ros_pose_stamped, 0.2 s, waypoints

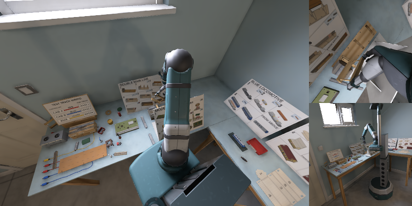R 469 -227 207, 5 66 -75, -35 -69 -63, 63, tips 14 -7 125, 15 97 126, 6 45 63. Base. Camera 4 132 858, 53 -34 -78, -54 -84 0
pose: {position: {x: 0.4695, y: -0.2266, z: 0.2070}, orientation: {x: -0.918, y: 0.175, z: 0.041, w: 0.353}}
gripper: {position: 0.0625}
thumb: {thumb_x: 0.0145, thumb_y: -0.0066, thumb_z: 0.1246}
index: {index_x: 0.0150, index_y: 0.0971, index_z: 0.1257}
middle: {middle_x: 0.0062, middle_y: 0.0449, middle_z: 0.0630}
base: {forward: 0.0000, left: 0.0000, turn_left: 0.000}

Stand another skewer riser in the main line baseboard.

pose: {position: {x: 0.4671, y: -0.2389, z: 0.2049}, orientation: {x: -0.899, y: 0.256, z: 0.051, w: 0.352}}
gripper: {position: 0.0475}
thumb: {thumb_x: 0.0150, thumb_y: 0.0119, thumb_z: 0.1275}
index: {index_x: 0.0158, index_y: 0.0788, index_z: 0.1275}
middle: {middle_x: 0.0063, middle_y: 0.0449, middle_z: 0.0630}
